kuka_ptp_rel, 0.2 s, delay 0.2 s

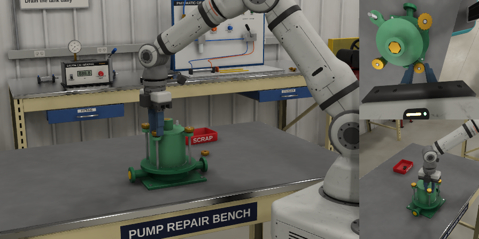R joints -19 31 91 0 58 117, 597 188 172, 0 0 -100, -99 14 0, 29. Torso joints 569. Camera -557 1069 544, 74 -63 -23, -65 -76 -2

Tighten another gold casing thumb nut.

PTP_REL {A1 0.01, A2 -0.16, A3 0.29, A4 0.03, A5 -0.45, A6 13.25}
GRIP(43.9)
